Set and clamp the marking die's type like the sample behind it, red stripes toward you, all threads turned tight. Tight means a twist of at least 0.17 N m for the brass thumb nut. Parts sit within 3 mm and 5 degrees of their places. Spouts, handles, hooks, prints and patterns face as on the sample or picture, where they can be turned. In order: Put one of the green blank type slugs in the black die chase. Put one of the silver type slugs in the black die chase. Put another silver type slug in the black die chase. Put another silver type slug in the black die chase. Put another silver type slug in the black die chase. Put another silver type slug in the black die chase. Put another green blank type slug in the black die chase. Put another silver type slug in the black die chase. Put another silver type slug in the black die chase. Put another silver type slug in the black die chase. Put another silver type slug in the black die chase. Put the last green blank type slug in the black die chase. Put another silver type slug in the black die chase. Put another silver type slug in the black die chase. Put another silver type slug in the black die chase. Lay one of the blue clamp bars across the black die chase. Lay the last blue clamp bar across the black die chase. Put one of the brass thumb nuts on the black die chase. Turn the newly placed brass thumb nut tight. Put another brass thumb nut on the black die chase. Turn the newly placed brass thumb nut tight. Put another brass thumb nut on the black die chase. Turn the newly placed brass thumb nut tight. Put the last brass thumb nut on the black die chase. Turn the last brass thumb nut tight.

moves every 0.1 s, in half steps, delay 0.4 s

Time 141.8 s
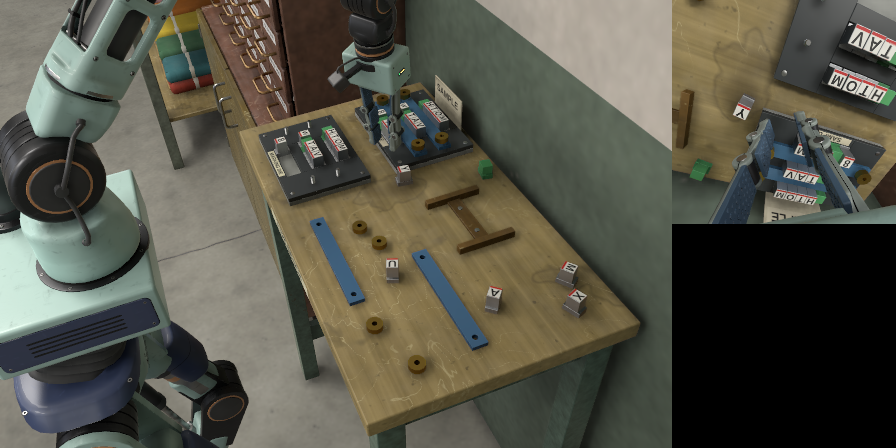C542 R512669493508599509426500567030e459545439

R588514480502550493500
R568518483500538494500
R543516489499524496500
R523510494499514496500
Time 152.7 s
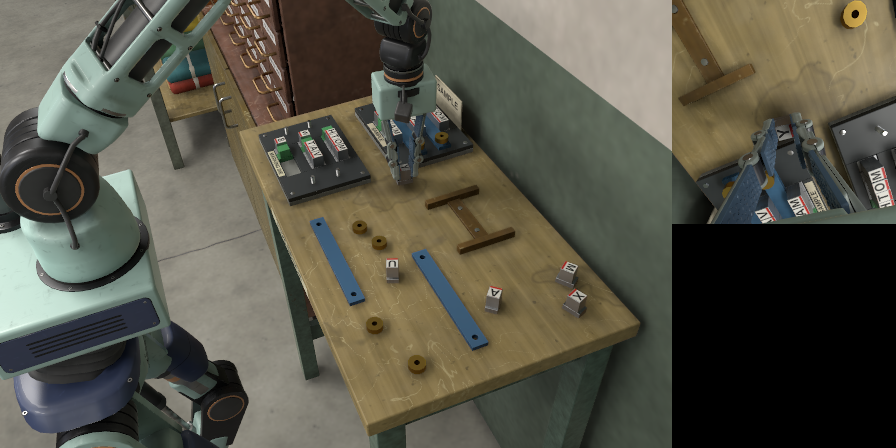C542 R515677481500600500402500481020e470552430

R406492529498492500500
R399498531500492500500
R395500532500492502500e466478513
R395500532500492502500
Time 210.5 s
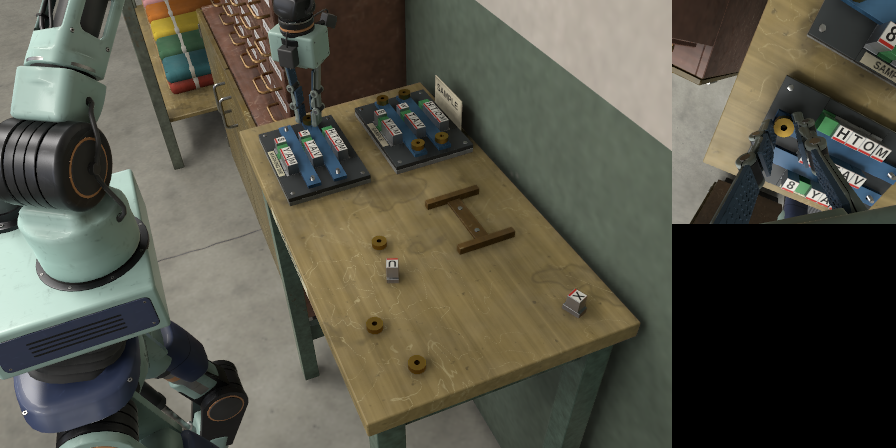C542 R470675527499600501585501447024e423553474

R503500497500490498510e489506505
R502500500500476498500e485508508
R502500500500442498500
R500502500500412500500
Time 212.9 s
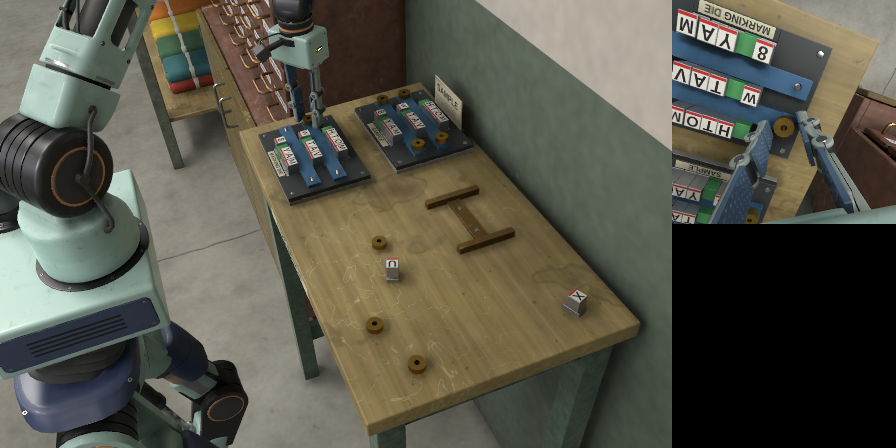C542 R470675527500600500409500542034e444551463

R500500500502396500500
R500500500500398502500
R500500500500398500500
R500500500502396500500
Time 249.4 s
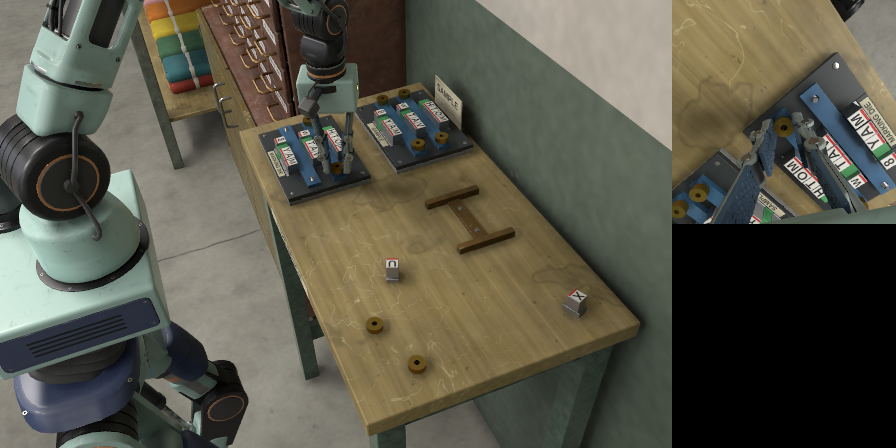C542 R484675486501600501402500521023e446538444

R500500500498602500500
R500500500498602500500
R500500500498604500500
R500500500498604499500
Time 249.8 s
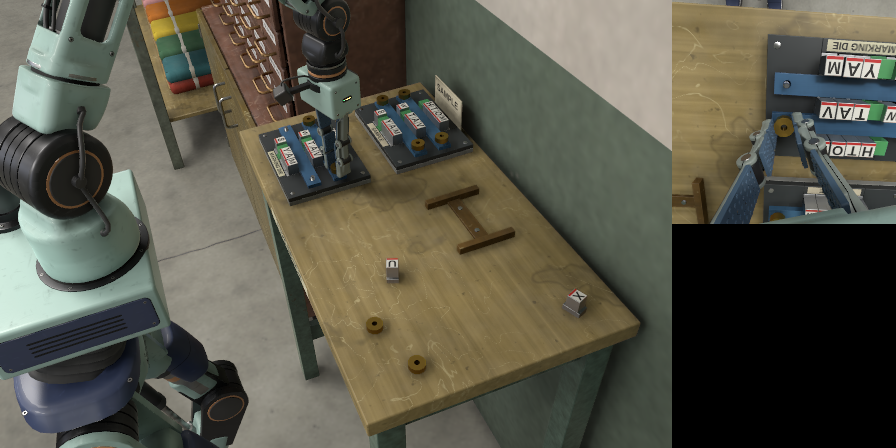C542 R484675486500600500446500584023e441539449

R500500500498604499500
R500500500498602500500
R500500500498604500500
R500500500498606500500
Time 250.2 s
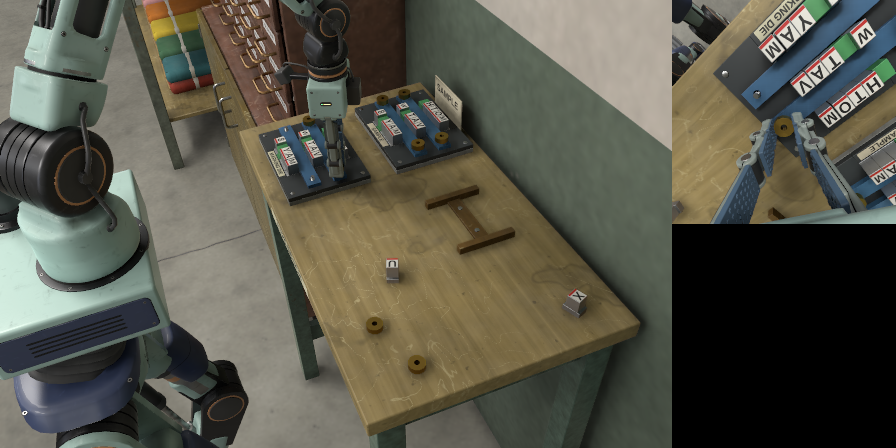C542 R484675486500600501522500598023e435540455

R502500500498604500500
R502500500498604500500e467518533
R502500500498604500500
R502500500498604499500
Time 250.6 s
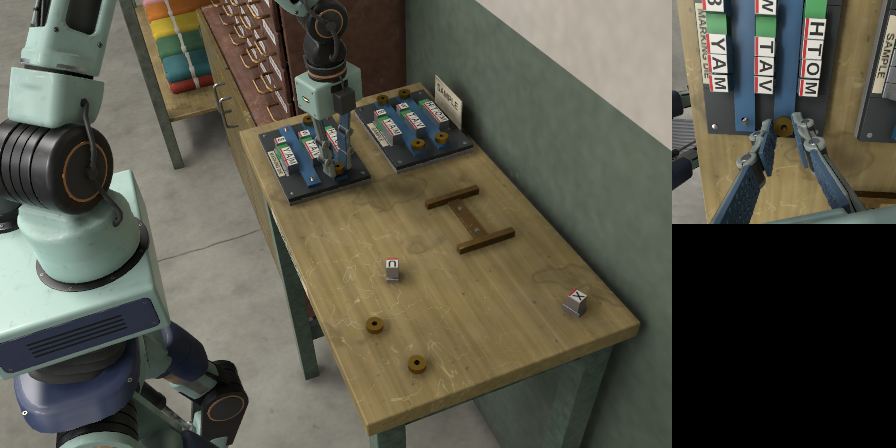C542 R484675486500600501585500553023e430541460

R502500500498602499500
R502500500500594500500
R502498500500578498500
R502498500498560499500
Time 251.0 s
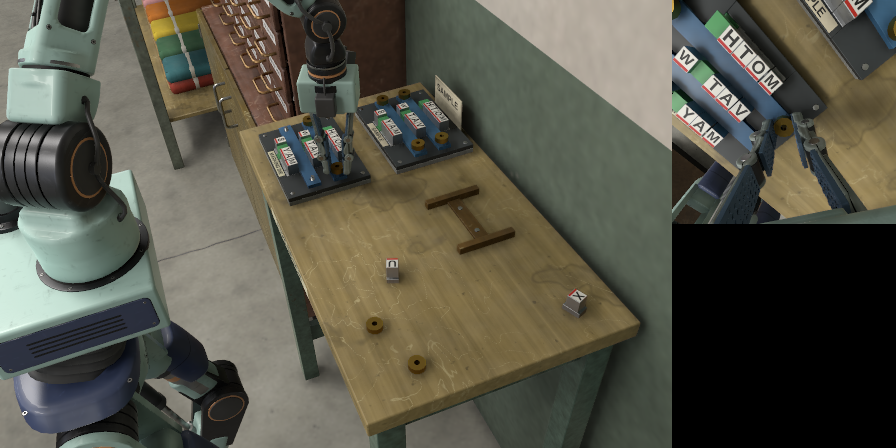C542 R484675486500600500597500478023e424545466

R502498500498542500500
R504498499500522500500
R504498499500506498500
hold
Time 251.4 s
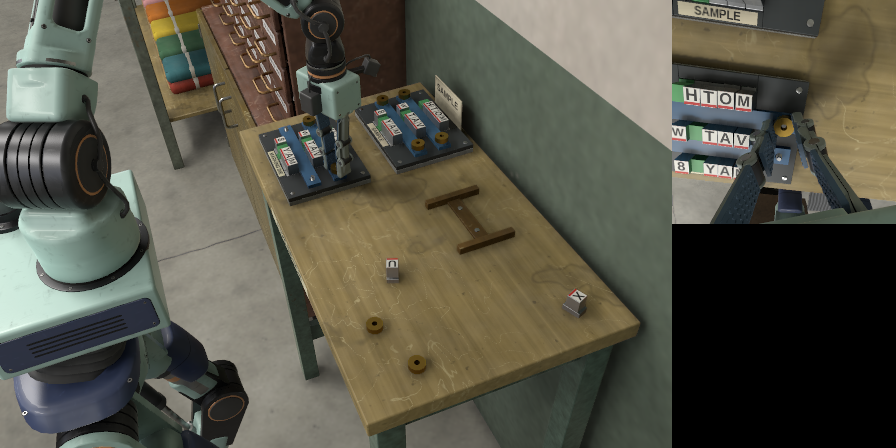C542 R484675486500600500563501423023e418549472

hold
R502498500500490498512
R502498500500476498500
R500500498500442500500
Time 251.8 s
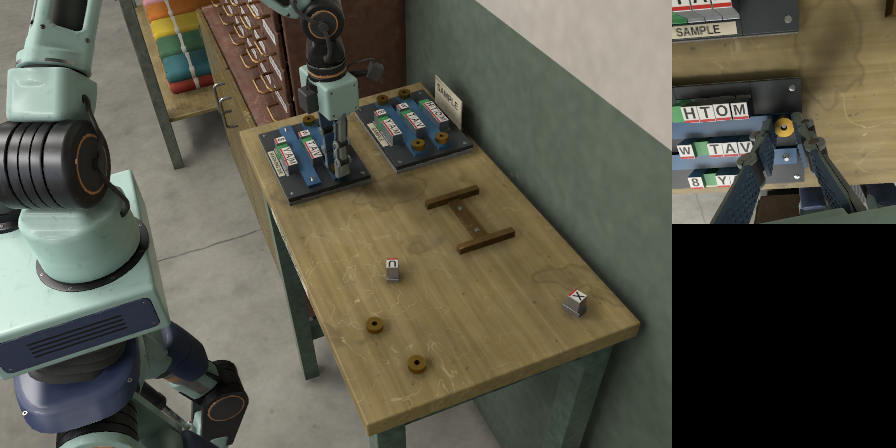C542 R484675486500600500551500414023e417550473

R498502499500412500500
R500500500500398500500
R500500500500396500500
R500500500500396500500
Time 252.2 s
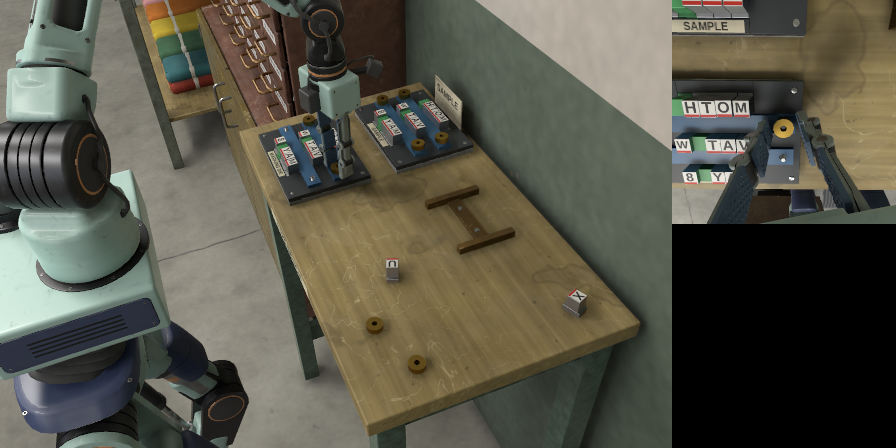C542 R484675486500600500562500422035e417549473

R500500498500396500500e523486478
R498500500500398502500
R500500500500396502500
R500500500500396500500
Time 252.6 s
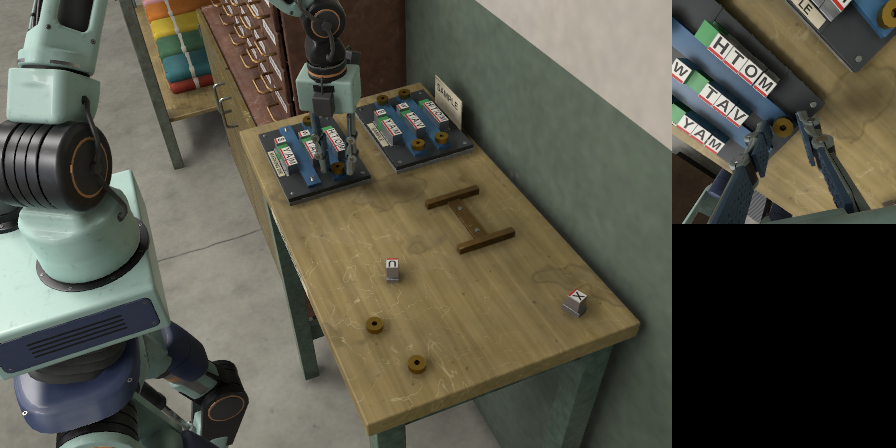C542 R484675486500600500600500497035e424544465

R500500500502398500500
R498500500502396501500
R500500498500396502500
R500500500500398500500
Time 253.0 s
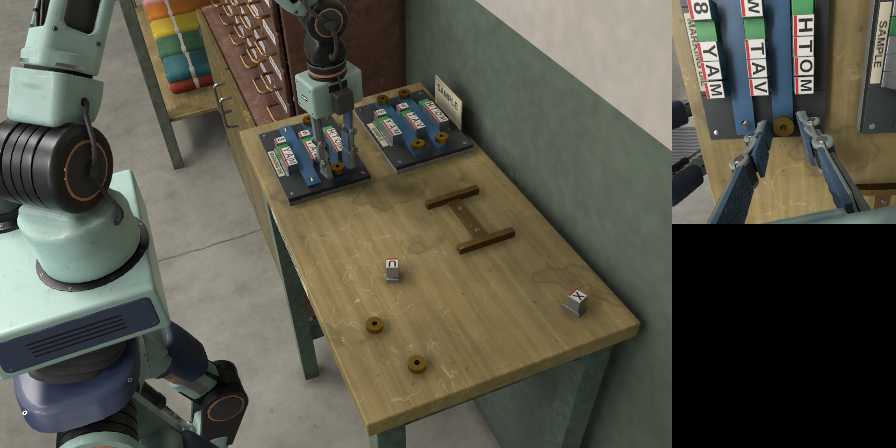C542 R484675486500600500579500561035e429542462

R500498502500398500500
R500500500500398500500
R500500500502396500500
R498500500502396501500
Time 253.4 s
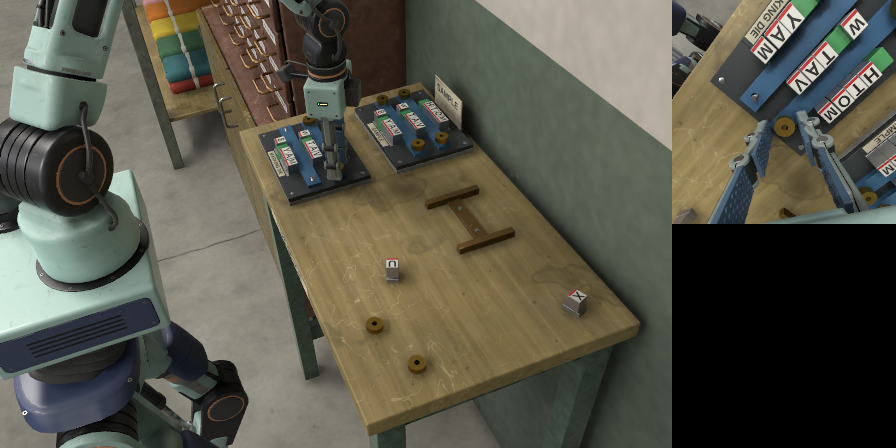C542 R484675486500600500502500600035e436539454

R498500500500396502500
R500500500500398500500
R500500500500398500500e518500481
R500500500500398500500
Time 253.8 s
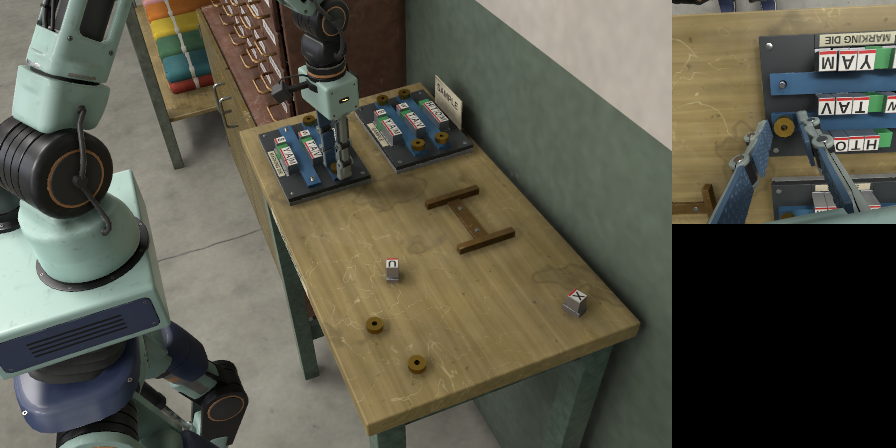C542 R484675486500600500438500578035e440539450

R500500500502396500500
R500500500502396501500
R500500500500396502500
R500500500500396500500
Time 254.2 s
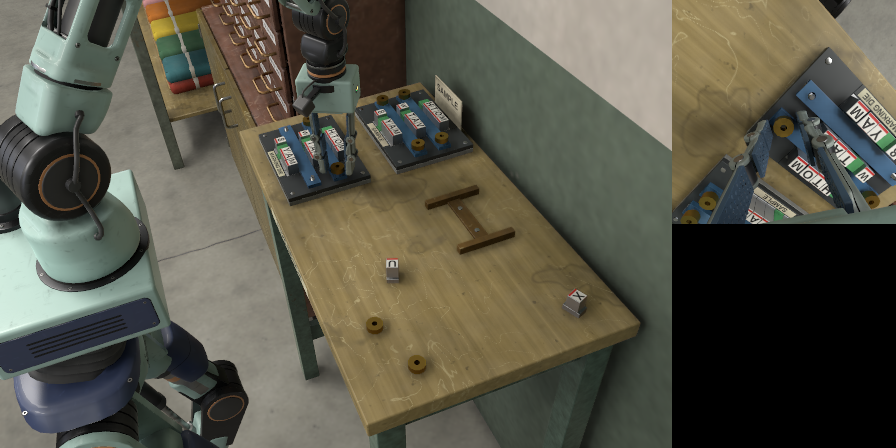C542 R484675486500600500401500512035e445538445

R498500500502396500500
R498500499502398500500
R500500500500396500500
R500500500500398500500e524508480
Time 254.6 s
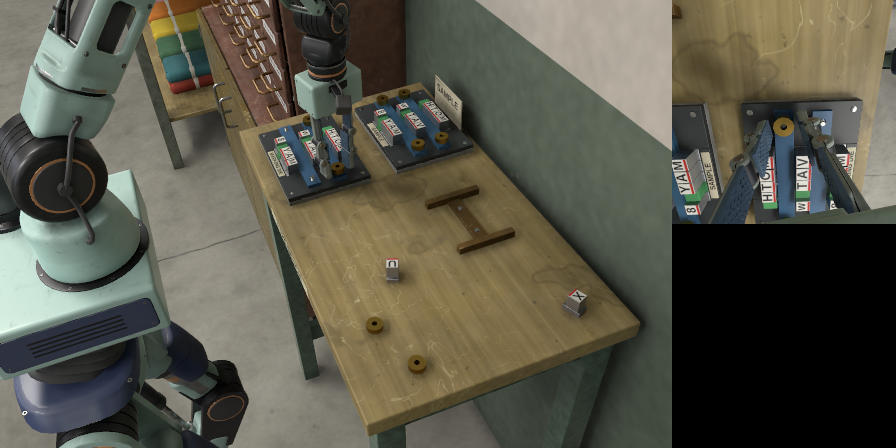C542 R484675486500600500422500437035e451539439

R500500500502398501500
R500500500502398501500
R500500500502398500500
R500500500500406500500
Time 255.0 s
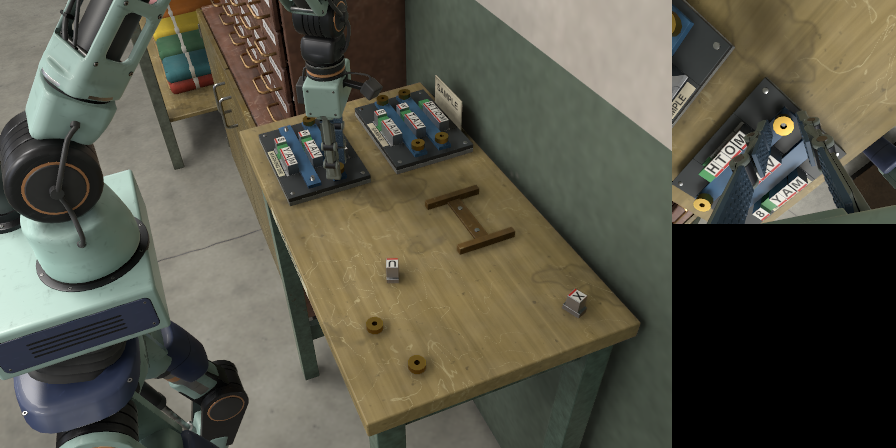C542 R484675486501600500489500401035e456541434

R500500500500420500500
R500500500502440500500
R498500500500458500500
R500500500500478500500
